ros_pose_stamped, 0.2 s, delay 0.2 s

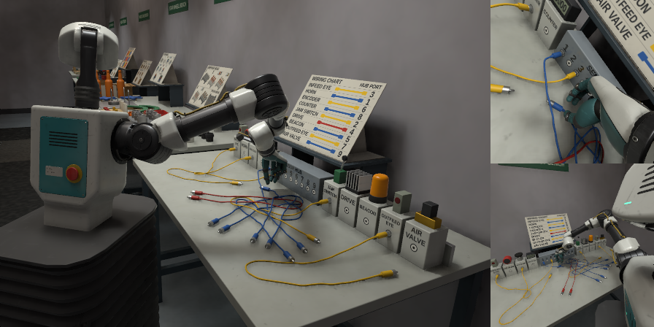R 506 -445 48, 0 1 -100, 91 -41 -1, 19, tips 15 31 124, 23 64 125, 6 64 125, -10 40 66, -21 40 59. Base. Camera -833 -657 522, 93 22 -29, 24 -97 3
pose: {position: {x: 0.5062, y: -0.4449, z: 0.0485}, orientation: {x: -0.838, y: -0.545, z: 0.000, w: 0.003}}
gripper: {position: 0.0186}
thumb: {thumb_x: 0.0153, thumb_y: 0.0306, thumb_z: 0.1238}
index: {index_x: 0.0234, index_y: 0.0641, index_z: 0.1250}
middle: {middle_x: 0.0060, middle_y: 0.0643, middle_z: 0.1249}
ring: {ring_x: -0.0099, ring_y: 0.0401, ring_z: 0.0656}
little: {little_x: -0.0211, little_y: 0.0395, little_z: 0.0592}
base: {forward: 0.0000, left: 0.0000, turn_left: 0.000}

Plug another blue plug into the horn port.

pose: {position: {x: 0.5123, y: -0.4327, z: 0.0128}, orientation: {x: -0.838, y: -0.545, z: 0.000, w: 0.002}}
gripper: {position: 0.0212}
thumb: {thumb_x: 0.0153, thumb_y: 0.0286, thumb_z: 0.1238}
index: {index_x: 0.0234, index_y: 0.0651, index_z: 0.1249}
middle: {middle_x: 0.0060, middle_y: 0.0641, middle_z: 0.1256}
ring: {ring_x: -0.0099, ring_y: 0.0401, ring_z: 0.0666}
little: {little_x: -0.0214, little_y: 0.0395, little_z: 0.0588}
